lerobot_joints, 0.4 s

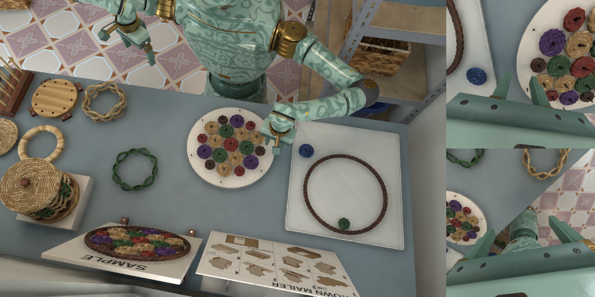R joints 147 51 -85 119 -102 135 -137, 397 -210 281, 1 0 -100, -33 -94 -1, 110. L joints 111 70 -85 123 135 -118 91, 459 312 86, 0 0 -100, -4 -100 0, 38. Torso joints 154. Base. Camera 965 332 1140, -37 -16 -92, -37 93 -1
{"right_j1.pos": 146.6, "right_j2.pos": 50.9, "right_j3.pos": -85.3, "right_j4.pos": 118.7, "right_j5.pos": -101.9, "right_j6.pos": 135.5, "right_j7.pos": -136.9, "right_grip.pos": 100, "left_j1.pos": 111.3, "left_j2.pos": 70.1, "left_j3.pos": -84.7, "left_j4.pos": 123.4, "left_j5.pos": 135.2, "left_j6.pos": -118.5, "left_j7.pos": 91.1, "left_grip.pos": 35, "t1.pos": 154.4, "forward.pos": 0.0, "left.pos": 0.0, "turn_left.pos": 0.0}

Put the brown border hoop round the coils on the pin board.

{"right_j1.pos": 146.7, "right_j2.pos": 50.8, "right_j3.pos": -85.4, "right_j4.pos": 118.6, "right_j5.pos": -101.9, "right_j6.pos": 135.5, "right_j7.pos": -136.9, "right_grip.pos": 100, "left_j1.pos": 108.3, "left_j2.pos": 74.7, "left_j3.pos": -82.4, "left_j4.pos": 107.0, "left_j5.pos": 132.7, "left_j6.pos": -120.2, "left_j7.pos": 74.9, "left_grip.pos": 26, "t1.pos": 154.4, "forward.pos": -0.1, "left.pos": 0.1, "turn_left.pos": 0.0}
